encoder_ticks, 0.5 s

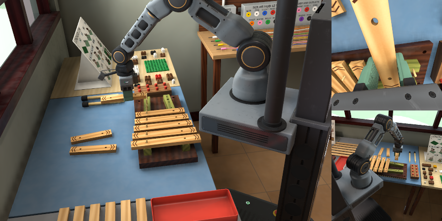R joints -11 49 91 0 41 -28, 557 95 118, 0 0 -100, 63 -78 0, 35. Torso joints 573. Base. Camera -252 1101 805, 45 -73 -52, -86 -50 -5
1925,2600,3079,2048,2511,1726,35,573,0,0,2048

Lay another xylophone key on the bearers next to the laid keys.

1968,2457,3391,2043,2347,1706,0,573,0,0,2048
